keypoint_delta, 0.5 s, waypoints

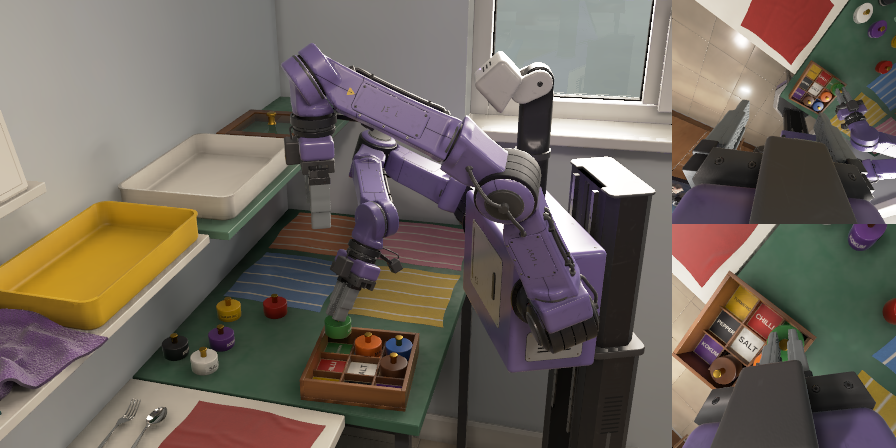R -26 827 1392, -42 86 -28, -56 0 83, 14. L -45 478 1128, 0 100 0, -11 0 99, 94. Base. Camera 1709, -1 41 91, 100 3 0

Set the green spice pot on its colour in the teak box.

R500506500492500512508500488 L500500500 B500500500
